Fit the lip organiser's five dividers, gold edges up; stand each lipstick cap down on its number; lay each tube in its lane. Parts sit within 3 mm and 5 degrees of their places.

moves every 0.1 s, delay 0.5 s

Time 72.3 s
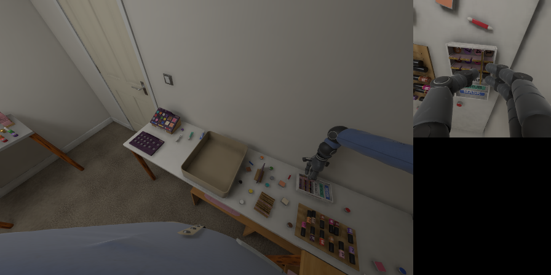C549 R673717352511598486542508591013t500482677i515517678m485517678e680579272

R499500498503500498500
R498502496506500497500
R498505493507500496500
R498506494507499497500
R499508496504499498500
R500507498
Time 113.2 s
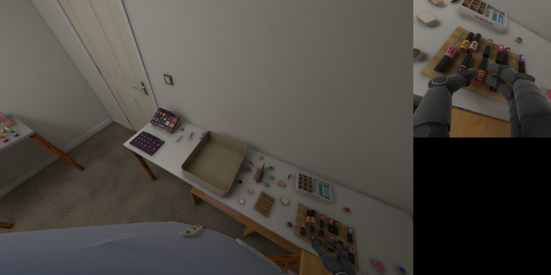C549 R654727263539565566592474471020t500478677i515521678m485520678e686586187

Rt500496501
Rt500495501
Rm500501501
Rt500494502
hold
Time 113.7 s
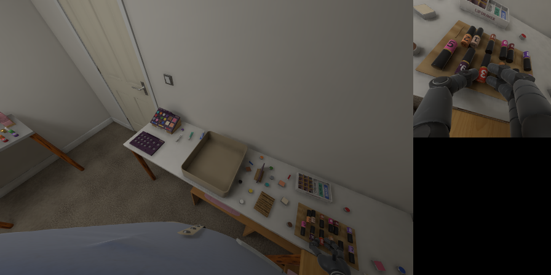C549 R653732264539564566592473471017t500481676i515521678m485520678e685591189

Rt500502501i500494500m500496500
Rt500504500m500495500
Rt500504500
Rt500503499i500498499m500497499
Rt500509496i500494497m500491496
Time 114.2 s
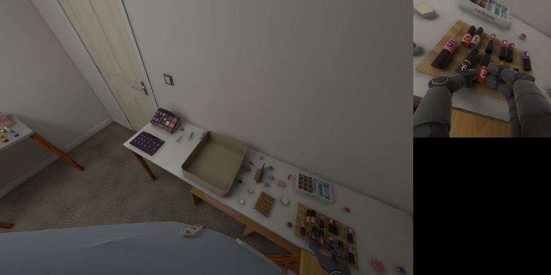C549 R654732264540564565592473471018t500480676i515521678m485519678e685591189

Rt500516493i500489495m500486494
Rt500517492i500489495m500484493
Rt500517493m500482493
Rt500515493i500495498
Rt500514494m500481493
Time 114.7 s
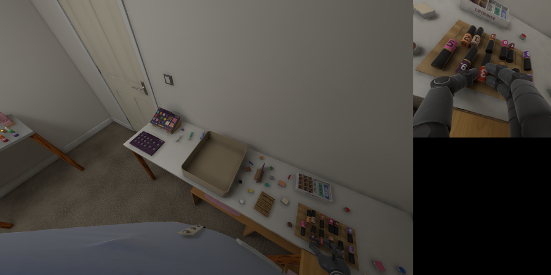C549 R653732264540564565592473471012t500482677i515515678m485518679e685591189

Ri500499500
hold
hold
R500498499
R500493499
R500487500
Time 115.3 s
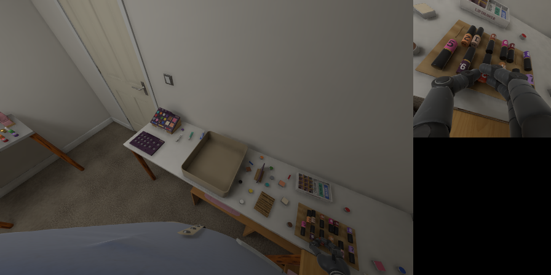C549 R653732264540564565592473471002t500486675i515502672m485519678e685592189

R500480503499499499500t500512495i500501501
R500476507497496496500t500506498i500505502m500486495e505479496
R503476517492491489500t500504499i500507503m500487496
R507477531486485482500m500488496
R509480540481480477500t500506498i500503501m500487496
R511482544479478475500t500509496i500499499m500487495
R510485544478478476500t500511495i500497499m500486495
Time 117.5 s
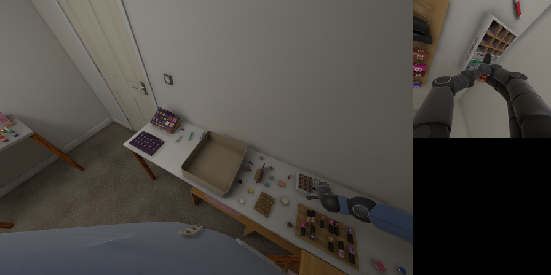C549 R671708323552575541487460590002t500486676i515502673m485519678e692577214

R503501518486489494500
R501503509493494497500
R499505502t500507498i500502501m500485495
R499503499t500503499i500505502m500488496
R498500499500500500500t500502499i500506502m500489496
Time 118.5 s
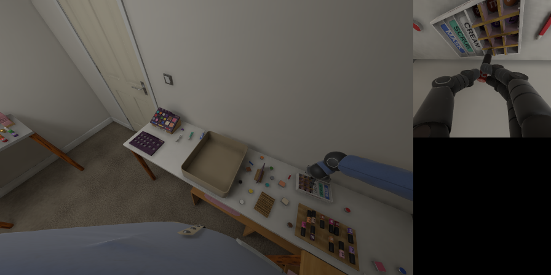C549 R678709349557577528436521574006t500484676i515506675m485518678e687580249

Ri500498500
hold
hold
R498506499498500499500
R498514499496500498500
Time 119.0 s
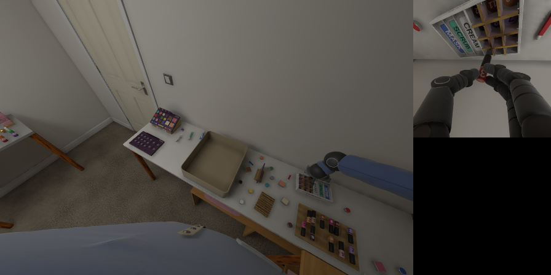C549 R678709349557577528436521574008t500483677i515510676m485517678e687580250

R498519499
R499518500e494509509
R499515499e497505505
R498508499t500506498i500501500m500491497
R498504499
R499502499
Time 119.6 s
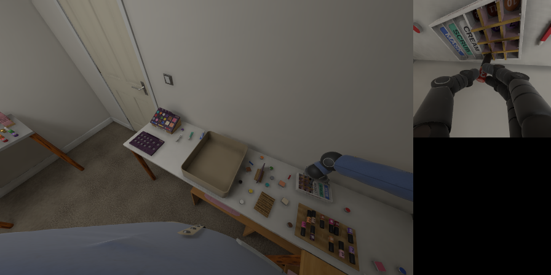C549 R678714349558577525436524573007t500483677i515509676m485517678e686582252

hold
Rt500507497m500490496
Rt500509496i500498499m500489495
Rt500511496i500497499m500487495
Rt500509497m500490497
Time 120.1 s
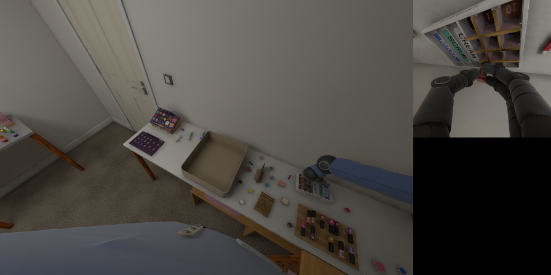C549 R678720349558577525436525573008t500483677i515509676m485517678e684585255

Rt500503499i500500501m500496499
Rt500499500i500503501m500501500
Rt500497500i500505501m500502500
Rt500496500i500506500m500503500
Rm500503500
Ri500505500m500502500
Rt500499500i500505501m500500499
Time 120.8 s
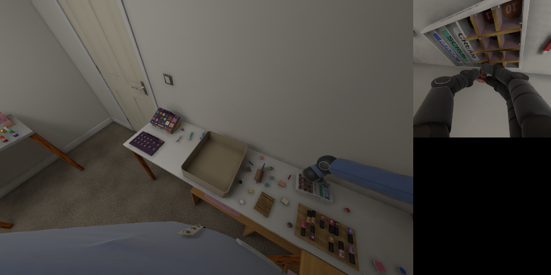C549 R678720349558577525436524573006t500483676i515507675m485517678e684585255

Ri500505502m500499500
Ri500504502
Ri500503501
R498493500
R498488500
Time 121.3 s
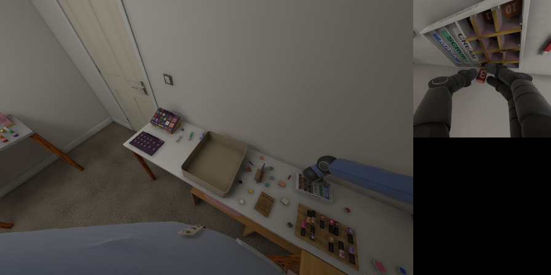C549 R678721349558577525436524573016t500479677i515514676m485521678e684585255

R499482499i500501500
R498481499
R498485500
R499492500
R499496499
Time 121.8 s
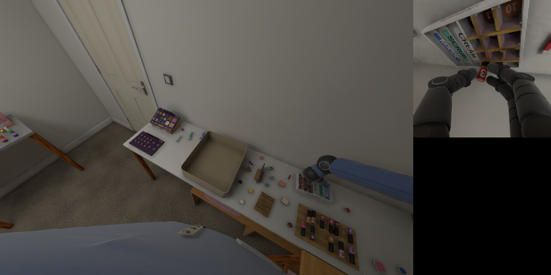C549 R678719349558577525436524573019t500479677i515520678m485520678e684585254

hold
hold
hold
Rt500491500i500508500m500508500
R498498498500501500500t500483500i500517500m500517500
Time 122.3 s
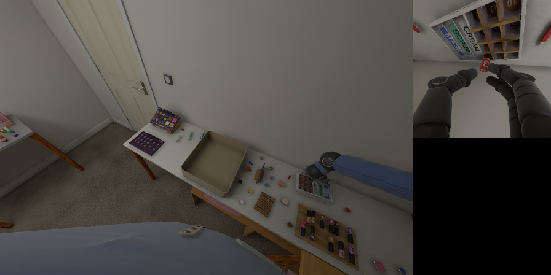C549 R678713349558577525436524573019t500479677i515520678m485520678e686583253

R495498491502505504500t500476500i500524500m500524500
R490499481505510509500t500474500i500527500m500527500e504497485
R486500470507517515500t500479500i500522500m500522500
R482501462508523519500
R480503457508526521500
R480505457507527520500e507496464
R480507457505528520500t500499500e506495466
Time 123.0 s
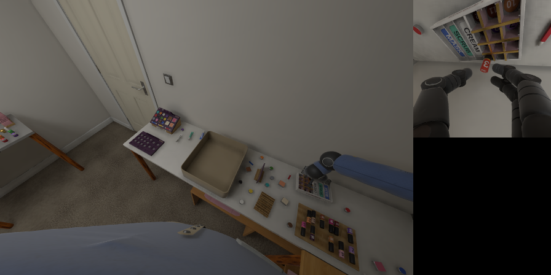C549 R678713347557578524438522575049t500463677i515535678m485534679e686583251

R479508457503529520500e505495468
R479508457502530519500
R481508457500530518500
R481509457499530518500
R481509460498528516500
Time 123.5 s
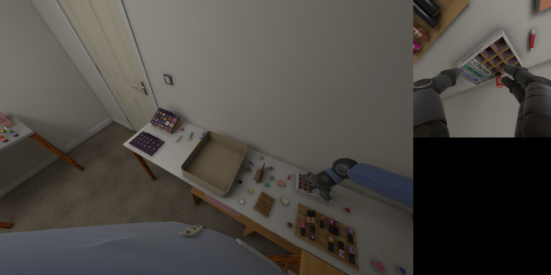C549 R669715329539591517469496595091t500443677i515556678m485556679e689581236

R485508468497523513500
R489507476497517509500
R493507486498510506500
R496506494
R498503498500501501500
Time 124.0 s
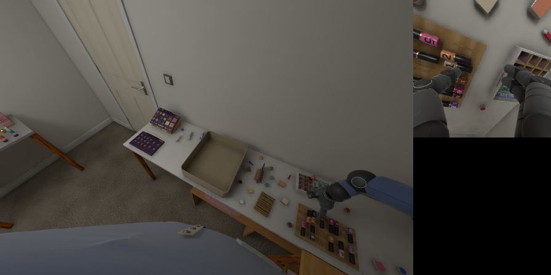C549 R658720306514599505525491597091t500442677i515556678m485556679e691579220

R498500499
hold
hold
hold
R500502499e500499503
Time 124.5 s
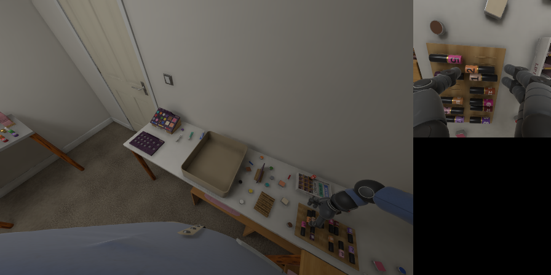C549 R653725296500600500550500587091t500442677i515556678m485556679e691579213

R501506498
R501512498
R500515499
R499512499
R499506499
R499502499
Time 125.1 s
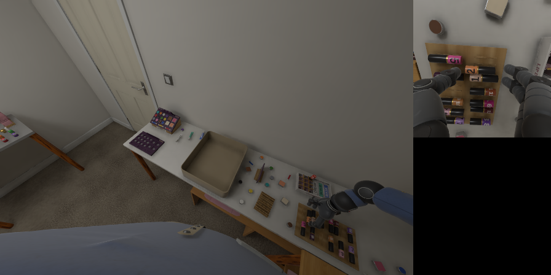C549 R653726296500600500550500587091t500442677i515556678m485556679e691579214

hold
hold
hold
R500498500t500508500i500492500m500492500
R500498501t500512500i500488500m500489500
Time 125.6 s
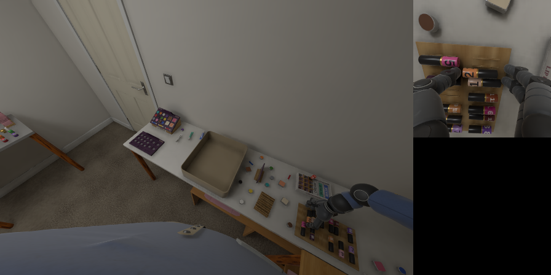C549 R653732295500600500550500587091t500442677i515556678m485556679e690582215

Rt500511500i500488500m500489500
R499499502t500501500i500499500m500500499
R500499502t500503499i500498499m500497499
R500498502t500505499i500497499m500496499
R500498502
Rt500505500i500496500m500495500
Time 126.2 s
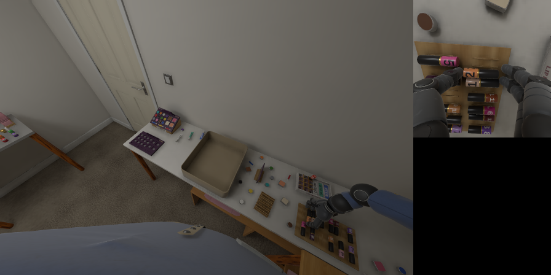C549 R653732296500600500550500587075t500451677i515548678m485549679e690582215

hold
R499498500t500505500m500495500
hold
hold
R499499500
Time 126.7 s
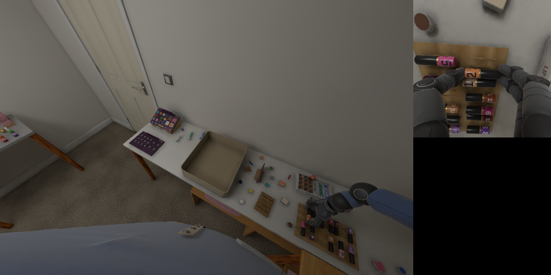C549 R654732297500600500550500587070t500454676i515545678m485546678e690582216

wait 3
R499490499
R498482500
R496478503
R493480507
R491488510
R490496511
R493505507
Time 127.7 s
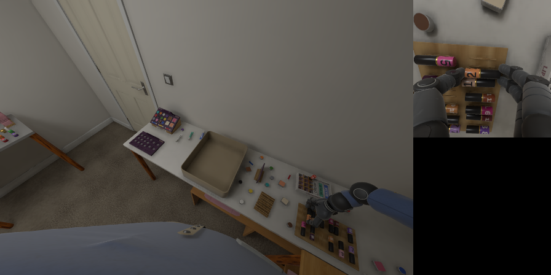C549 R654731297500600500550500587069t500454677i515545678m485546678e690582216

R496510503
R498513500e499504507
R499512499
R499507499
hold
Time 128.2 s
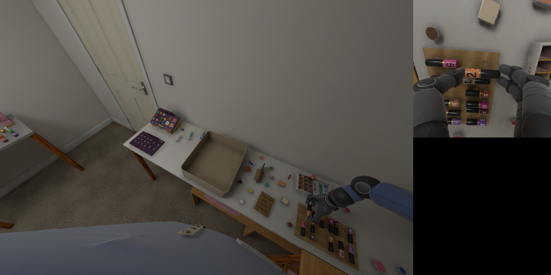C549 R651724301500600500550500587069t500454677i515545678m485546678e691580218

hold
hold
R499501500
R499504500
R499504500
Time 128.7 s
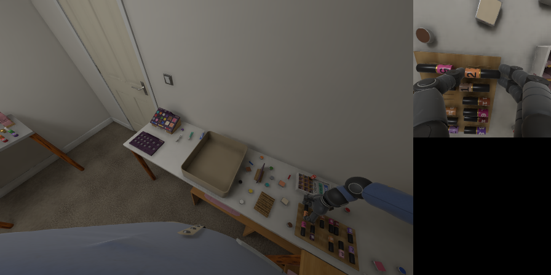C549 R651730301500600500550500587069t500454677i515545678m485546678e690583221

R499502499
hold
hold
hold
Rt500504500m500496500
Rt500501500i500499500m500499500
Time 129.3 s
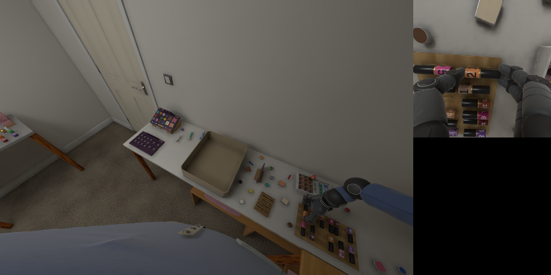C549 R651732302500600500550500587069t500454677i515545678m485546678e690584221

Rt500499500i500501500m500501500
Rt500498500i500502500m500502500
Rt500497500i500504500m500504500
Rt500497500
Rm500502500
R498498500t500498500
Ri500501500
hold
R499498500
R499494500
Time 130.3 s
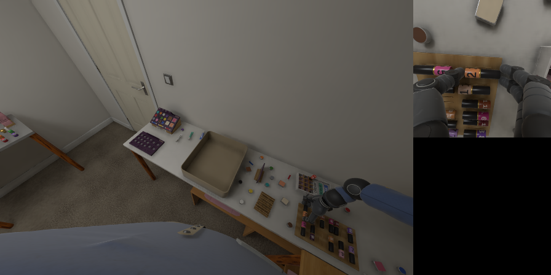C549 R651732301500600500550500587076t500450677i515548678m485550678e690584221

R499490499
R499486499
R499485500
R499487500
R499491499
hold
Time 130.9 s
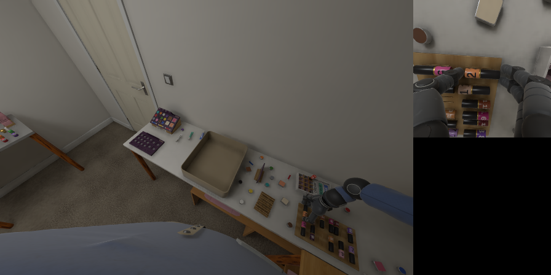C549 R650732302500600500550500587078t500449677i515549678m485550678e690584221

R499498500
hold
hold
R498494499501502499500t500504500i500496500m500496500
R498490498503505498500t500512500i500488500m500488500
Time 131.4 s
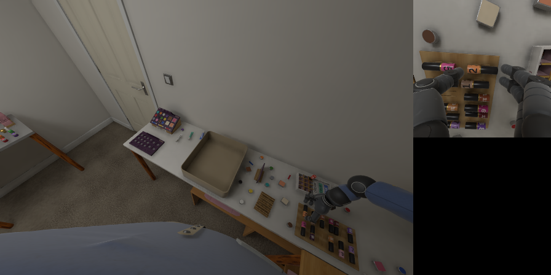C549 R651726302500600500550500587078t500449677i515549678m485550678e691581219

R497489496507511497500t500512500m500488500
R496491495512518495500t500512500i500488500m500488500
R496493493516523494500t500512500i500488500m500488500
R495494493519525495500t500513500i500488500m500488500
R495496494520525496500t500513500i500488500m500488500
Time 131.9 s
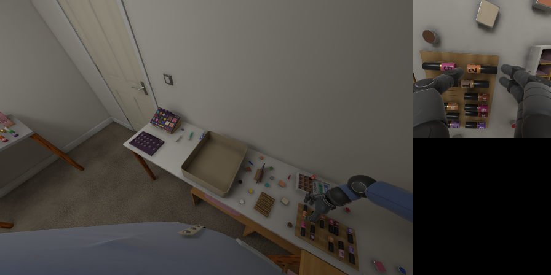C549 R650725302500600500551500586077t500449677i515549678m485550678e691581219

R495497494521525497500t500502500i500499500m500499500
R495498494520522499500t500505498i500497499m500496499
R496498493520520500500t500504500i500497500m500496500
R496499494519518501500
R497500494519517502500i500496500m500496500e497505489
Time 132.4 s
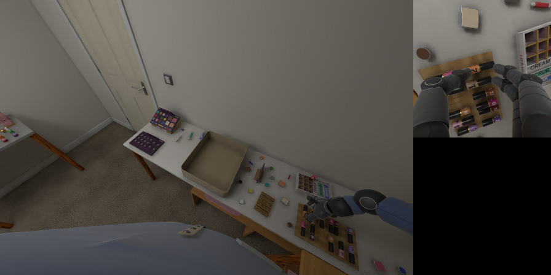C549 R649722300511597520574479564040t500469677i515530678m485531678e691578205

R496500495518515502500t500501500i500499500m500499500
R496500496519515502500i500498500m500498500
R495502495519514503500
R496503494519513503500
R497503495517512503500
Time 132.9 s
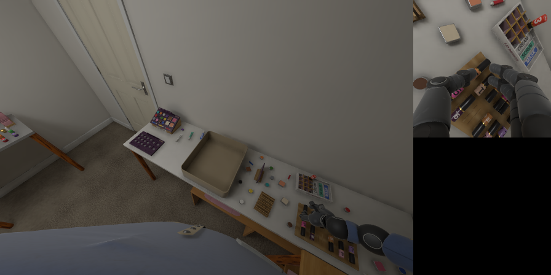C549 R648721299526587543591463520023t500478677i515524678m485524678e689578193

R498504496514509502500
R498505498509505501500
R498505499505502500500
R498503500
R498500500501501499500
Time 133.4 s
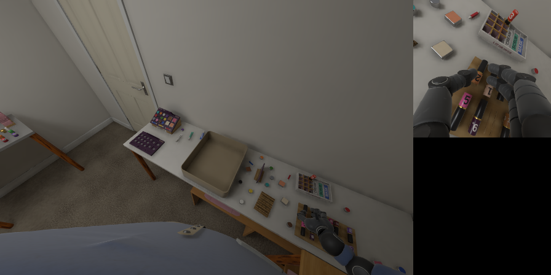C549 R646722297534573560594468485020t500479677i515521678m485521678e687587193

R499499500
hold
hold
R499503500
R500508500
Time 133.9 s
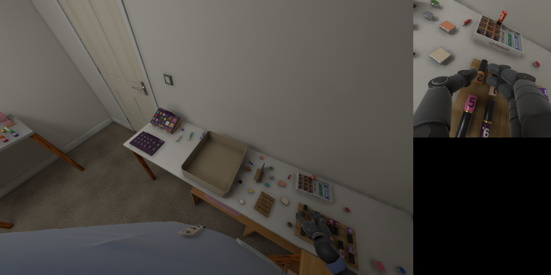C549 R646724296538565566593474472020t500479677i515521678m485521678e685596194

R500514500
R499516499
R498512499
R499506499
R499502499
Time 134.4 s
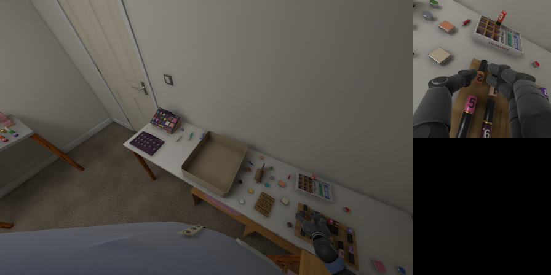C549 R646725297539564566592474471020t500479677i515521678m485521678e684597195

hold
Rt500499500
hold
Rt500504500i500497500m500497500
Ri500496500m500496500
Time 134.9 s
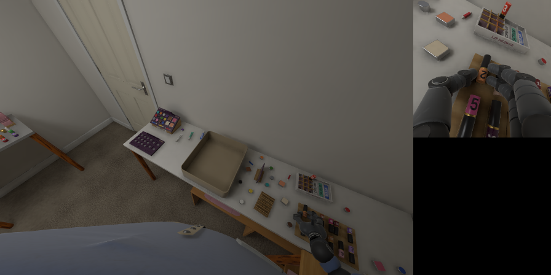C549 R647731297539564566592474471019t500479677i515521678m485520678e683601196

Rt500504500i500496500m500496500
Rt500499500i500496500m500501500
Rt500503499i500499500m500497499
Rt500511496i500494498m500492497
Rt500518492i500489495m500486495
Rt500519492i500488495m500484494
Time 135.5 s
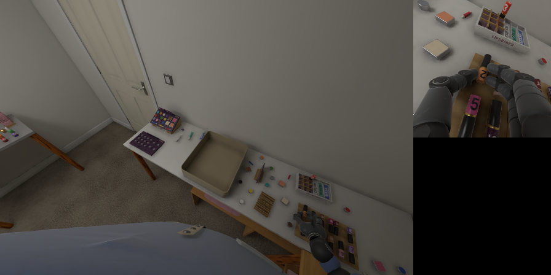C549 R647732297539564566592473471015t500481677i515519678m485518678e683601196

Rm500483494
Rt500515494m500481493
Rt500514494
Rt500513494m500480492
hold
